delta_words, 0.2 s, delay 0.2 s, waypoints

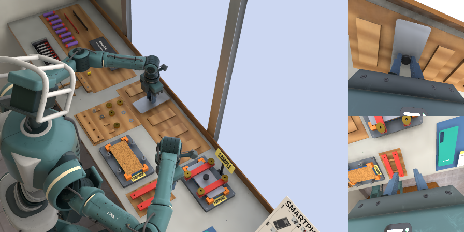R 52 1373 846, 0 100 -1, 54 -1 -84, 40. L -22 1525 1376, 0 100 0, 61 0 -79, 23. Base. Camera 1545, 4 77 64, 100 -5 0

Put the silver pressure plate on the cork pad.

R right 0 tipaway 0 L left 10 up 53 near 33 cw 16 close 6 B500500500
